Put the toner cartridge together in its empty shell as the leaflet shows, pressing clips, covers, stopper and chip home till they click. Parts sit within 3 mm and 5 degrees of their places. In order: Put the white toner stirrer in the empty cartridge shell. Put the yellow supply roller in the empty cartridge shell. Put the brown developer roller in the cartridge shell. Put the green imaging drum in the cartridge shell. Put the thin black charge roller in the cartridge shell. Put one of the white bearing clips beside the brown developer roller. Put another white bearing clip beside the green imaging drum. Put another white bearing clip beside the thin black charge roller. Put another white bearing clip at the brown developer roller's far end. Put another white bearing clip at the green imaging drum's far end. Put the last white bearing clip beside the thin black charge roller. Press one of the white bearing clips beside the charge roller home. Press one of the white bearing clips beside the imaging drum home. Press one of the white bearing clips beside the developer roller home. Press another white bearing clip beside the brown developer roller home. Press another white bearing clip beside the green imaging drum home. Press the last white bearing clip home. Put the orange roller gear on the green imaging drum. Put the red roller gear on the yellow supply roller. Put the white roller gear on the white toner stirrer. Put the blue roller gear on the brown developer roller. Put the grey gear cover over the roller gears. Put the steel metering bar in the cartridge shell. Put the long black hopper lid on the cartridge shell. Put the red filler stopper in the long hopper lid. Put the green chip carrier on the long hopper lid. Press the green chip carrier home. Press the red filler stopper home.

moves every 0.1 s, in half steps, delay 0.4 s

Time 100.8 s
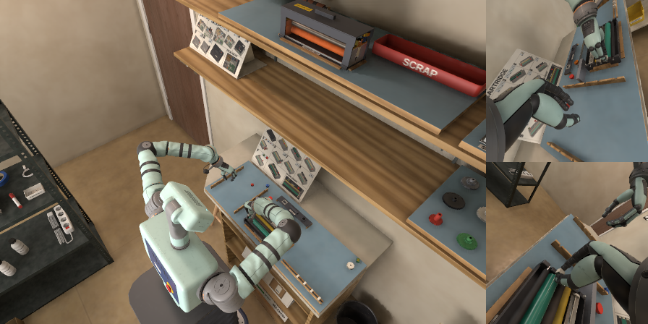C548 R500841461501600501440500580006t513526605i513551606m505538555e535756387 L474820503501600500401501511018t513476605i518445605m503446605e380759497

Rm500500502
hold
R500494497m500500502
R500488497
R503478490m500500502
R510468478
R528470456
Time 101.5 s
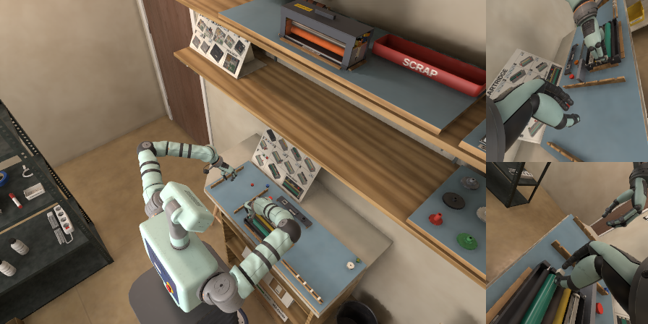C548 R500841461501600501440500580009t513524605i513554605m506537560e535756387 L474820503501600500401501511018t513476605i518445605m503446605e380759497

R547482430500498500500
R558492413
R563496407e550500409
R561498405497498500500e544506407
R561498405e539512401
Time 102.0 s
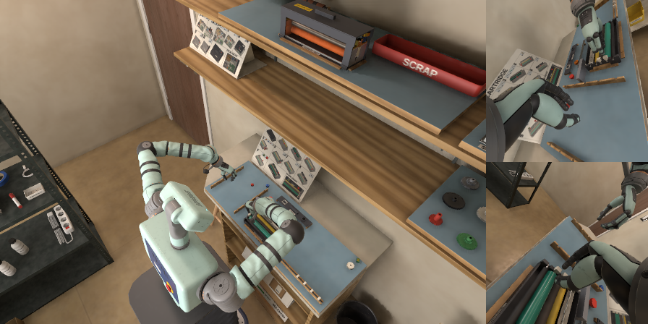C548 R503836457502600501440500580009t513524605i513554605m506537562e539751381 L474820503501600499401501511018t513476605i518445605m503446605e380759497

R563498407e534522394
R563498407499498502500e525522392
R564500405e516520394
R564500405e506520400
R561498405497498500500e498514403
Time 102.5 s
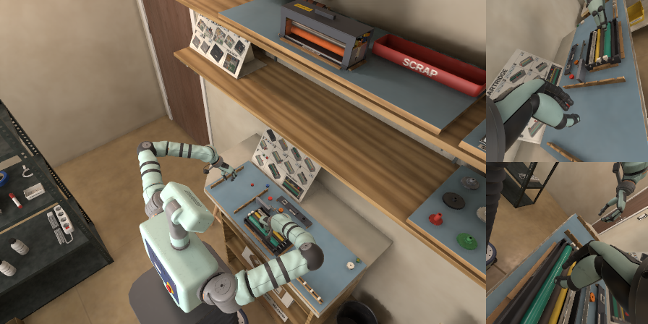C548 R519835433502600501439500579009t513524605i513554605m506537562e551750357 L474820503501600500401501511018t513476605i518445605m503446605e380759497

R563498407e492514408
R561500408e487512420
R558506413497498500500e483508432
R552514423
R546526434
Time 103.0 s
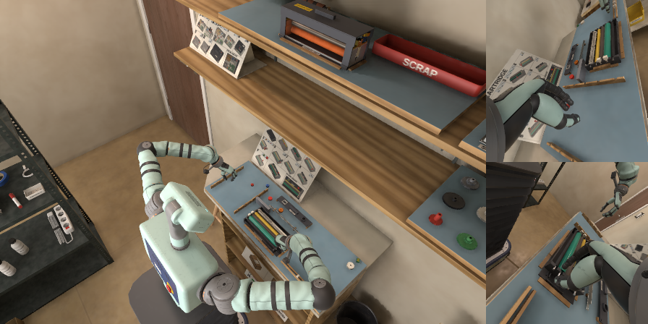C548 R537835408501600501438500579009t513524605i513554605m506537562e554754327 L474820502501600500401501511018t513476605i518445605m503446605e380759497

R532532451
R516530474
R505522491
R500508497
hold
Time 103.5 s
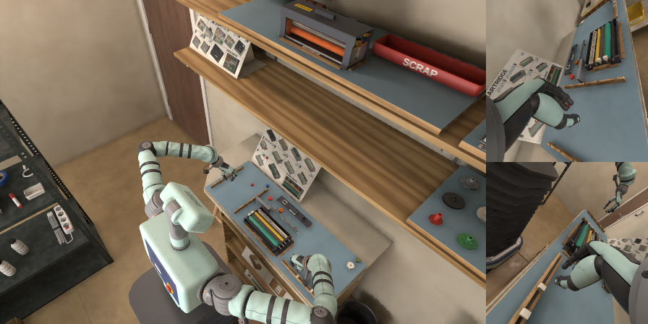C548 R551839386501600500438500578009t513524605i513554605m506537562e550758309 L474820502501600500401501511018t513476605i518445605m503446605e380759497

hold
hold
R498498499
hold
hold
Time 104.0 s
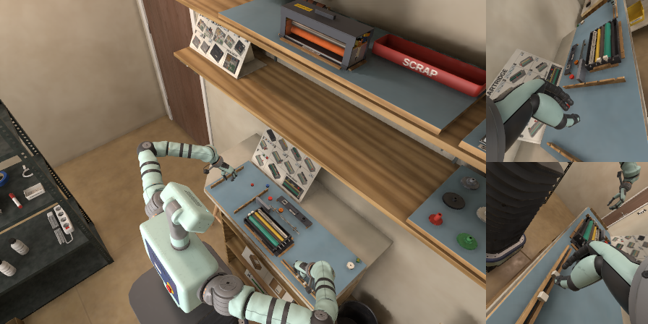C548 R554844383501600500438501578009t513524605i513554605m506537562e550760308 L474820502501600500401501511018t513476605i518445605m503446605e380759497

hold
hold
hold
R497496500
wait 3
R498506499
R498514499502500501500
R500516497
R500514497
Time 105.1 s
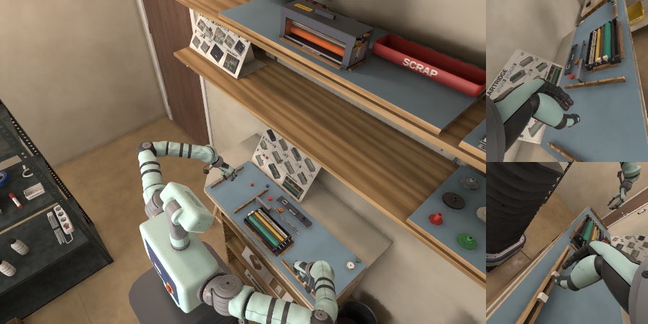C548 R554844383501600500438501578009t513524605i513554605m506537562e550760309 L474820502501600500401501511018t513476605i518445605m503446605e380759497

R498508499500500500500
hold
hold
hold
Rt500506500i500496500
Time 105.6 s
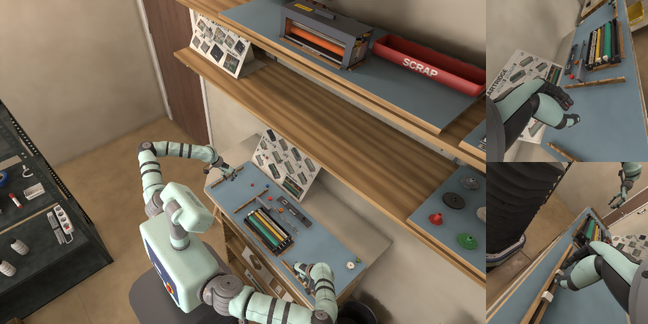C548 R554847383500600500438500578009t513524605i513554605m506537562e551763309 L474820502501600500401501511018t513476605i518445605m503446605e380759497

hold
Rt500506500i500495500
Rt500506500i501495500
Rt500506500i501495500
Rt500502499i500498499
Rt501506498i501494498m500500499
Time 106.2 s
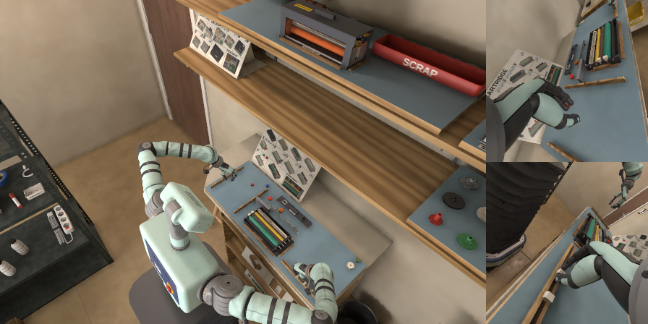C548 R554848383500600500438500578003t513529605i513551605m506537562e551763309 L474820502501600500401501511018t513476605i518445605m503446605e380759497

Rt501507497i501493497m500500497
R498490499t501509497i501492498
R498476499m500500497
R491462508m500500497e499478504
R479452526t500507498
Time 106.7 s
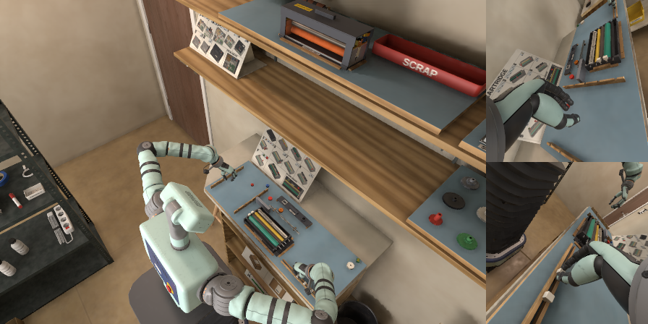C548 R554848383500600500438500578000t513531605i513549605m506537562e551763309 L474820502501600500401501511018t513476605i518445605m503446605e380759497

R461456548
R446472567m500500497
R438484576
R436492579e517492575
R436496579e512486590
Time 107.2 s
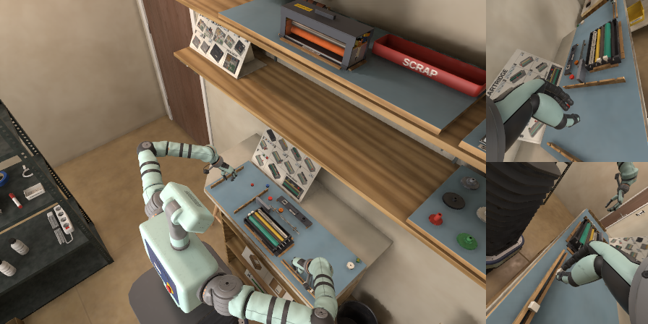C548 R551840387500600500438500578000t513532605i513549606m506537557e551758310 L474820502501600500401501511018t513476605i518445605m503446605e380759497

R436496579e508490589
R436496579e503494592
R434498578e495490599
R436498579e485486604
R436496579
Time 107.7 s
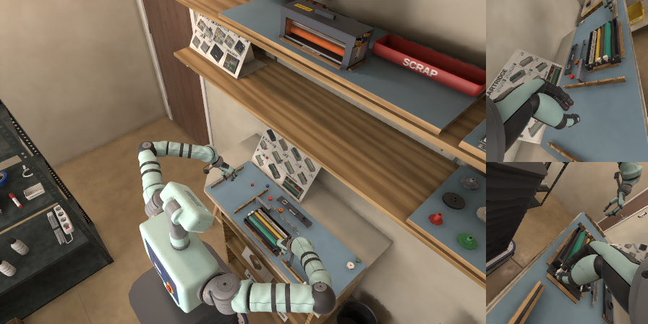C548 R534837409500600500437500578000t512531605i513549606m506537555e554755328 L474820503501600500401501511018t513476605i518445605m503446605e380759497

R436498579
R437496578
R438498576
R440498575501500498500e454502589
R443500570t502508497e454502576
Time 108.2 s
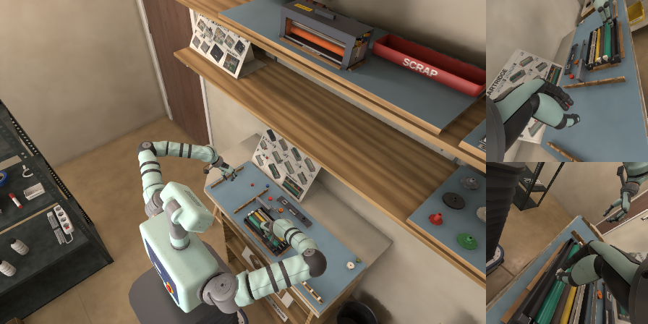C548 R517837431500600499437500578000t512531605i513549606m506537555e552752355 L474820503501600500401501511018t513476605i518445605m503446605e380759497

R450502562e458514564
R461502548e468516546
R476506530e478516531
R487504516
hold
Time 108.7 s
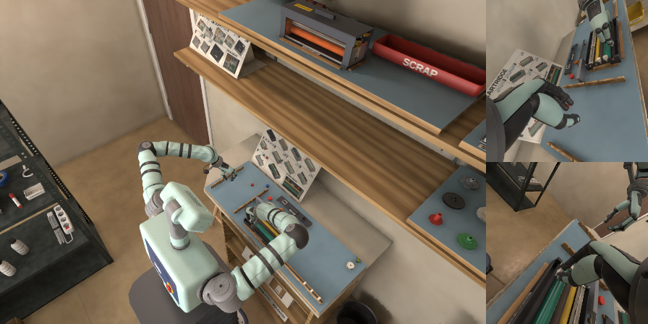C548 R500838452501600499437501578000t513532605i513549606m506537555e541751379 L474820503501600500401501511018t513476605i518445605m503446605e380759497

hold
hold
hold
hold
hold
hold
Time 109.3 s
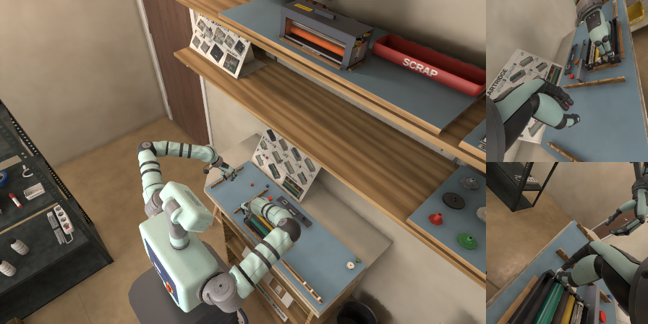C548 R496839458501600500437501578000t513532604i513549606m506537555e535753386 L474820503501600500401501511018t513476605i518445605m503446605e380759497

R501498496
hold
Rt500507498i501492497
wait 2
R503496497500502500500
R504496495500504500500
R504500495
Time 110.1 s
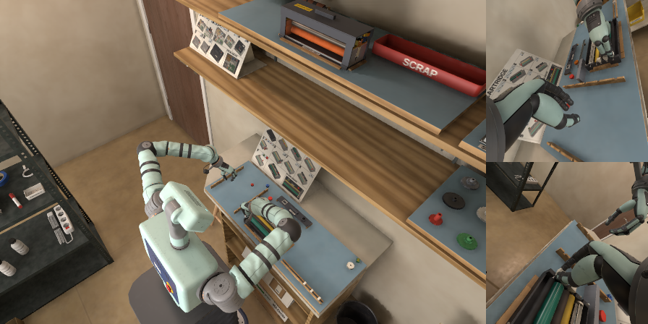C548 R496839458501600500437501578000t513531604i513548606m506537555e535753386 L474820503501600500401501511018t513476605i518445605m503446605e380759497

R503504497500502500500
R500506497
R500508497
hold
hold
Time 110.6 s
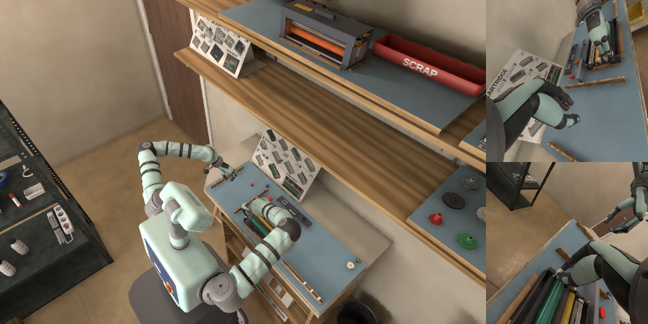C548 R497840458500600500439501579000t513531605i513548605m506537555e535753386 L474820503501600500401501511018t513476605i518445605m503446605e380759497

hold
hold
hold
Rt501504499i501496499
Rt499500500i500499500
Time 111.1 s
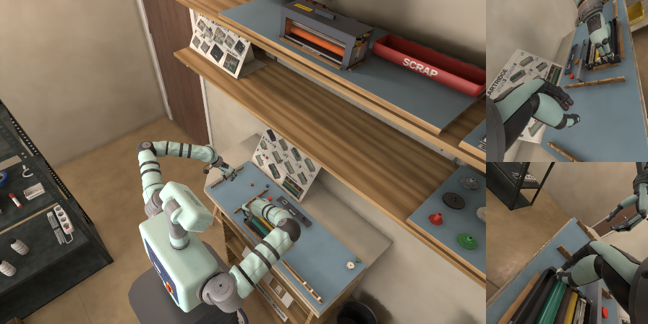C548 R497841458501600500439501579000t513531605i513548605m506537555e535754386 L474820503501600500401501511018t513476605i518445605m503446605e380759497

Rt500499500i500501500
Rt500498500i500502500
Rt500498500i500502500
Rt500497500i499503500
Rt500495500i499504500m500500502
hold
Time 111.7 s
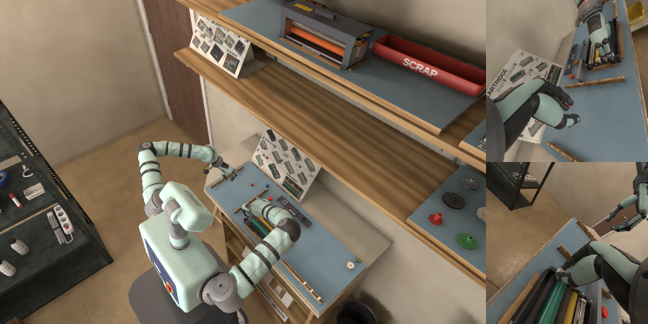C548 R497841458500600500439501579001t513530605i513550606m506537555e535754386 L474820503501600500401501511018t513476605i518445605m503446605e380759497

Ri500502500m500500506
hold
Rm499500504
hold
Rm500500502
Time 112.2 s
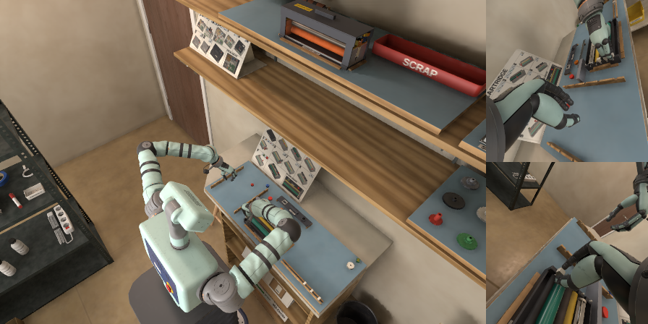C548 R497841458500600499439501579008t513525605i513554606m506537556e535754386 L474820503501600500401501511018t513476605i518445605m503446605e380759497

hold
R500494497m500500501
R498488496
R502480491
R512470482
R527470460
R547480435
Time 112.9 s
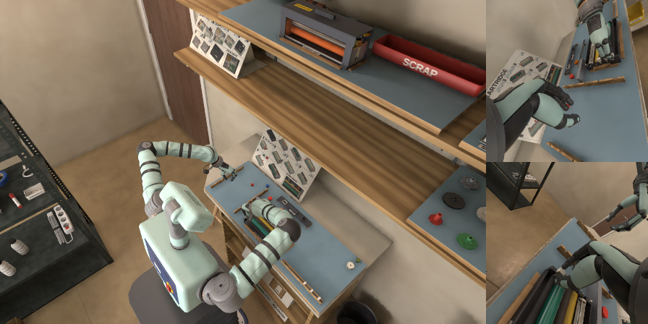C548 R497841458500600499439501579009t513524605i513555606m505537562e535754386 L474820503501600500401501511018t513476605i518445605m503446605e380759497

R560490420e549492424
R564496411e550502412
R564498411499498502500e548512405
R564498411
R566498409
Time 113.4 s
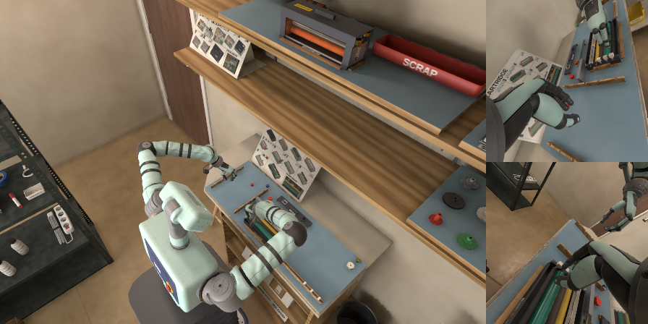C548 R503835450501600500439500580009t513524605i513555606m505537562e541749378 L474820503501600499401501511018t513476605i518445605m503446605e380759497

R567498410498498499500
R567500410e516520397
R564500411e507516403
R564498411e500518402
R566498409e493516404
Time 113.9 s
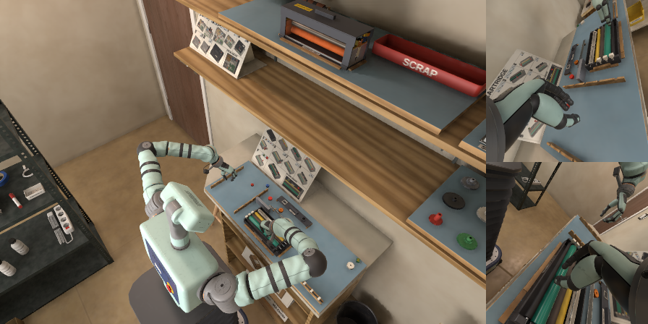C548 R520835427500600500439500579009t513524605i513555606m505537562e553751351 L474820503501600500401501511018t513476605i518445605m503446605e380759497

R567498410e487510417
R566498412500498500500e483504425
R563502415
R561506418
R555514426
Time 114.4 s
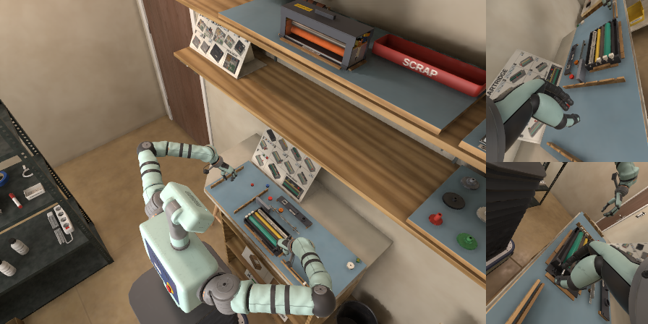C548 R538835403500600500438500579009t513524605i513555606m505537562e554755323 L474820502501600500401501511018t513476605i518445605m503446605e380759497

R546526440
R532532457
R517530475
R505520491
hold
